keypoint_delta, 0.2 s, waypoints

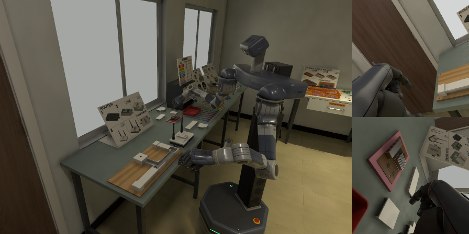R 7 711 1767, -50 81 32, -54 0 -84, 38, tips 15 10 124, 15 83 125, 6 44 74, -10 40 66, -22 39 59. L 61 552 705, -51 84 17, 84 53 -10, 32, tips 15 -14 125, 15 -79 125, 6 -43 74, -10 -40 66, -21 -39 60. Base. Camera 1530, 1 41 91, 100 -3 0

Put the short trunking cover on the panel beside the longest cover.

R499523499497500497502500504t500500500i500500500m500500500l500500500 L500500500503502499496498500t500500500i500500500m500500500r500500500l500500500 B500500500
